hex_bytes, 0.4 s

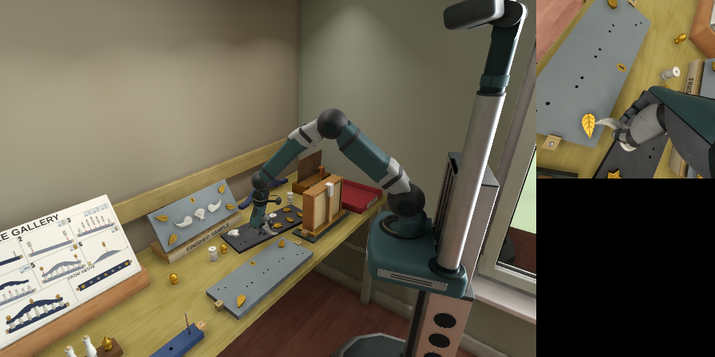R -31 741 1094, 45 83 34, -74 56 -39, 7, tips 16 31 125, 17 60 126, 6 45 63. Base. Camera 833, -2 42 91, 100 4 0

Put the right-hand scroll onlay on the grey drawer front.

97C81C7D090B64A1DDFFF800800800800800800800800800800800800
